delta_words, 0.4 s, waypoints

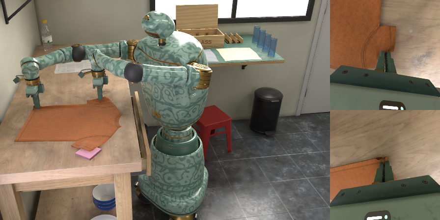R -622 838 1512, 1 100 -1, -4 1 100, 3. L -323 828 1596, 0 100 -1, -4 1 100, 5. Base. Camera 1737, 1 49 87, 100 -1 0

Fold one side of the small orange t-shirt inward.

R right 1 up 10 near 3 tipaway 0 close 1 L left 1 up 28 near 11 tipaway 0 open 2 B500500500
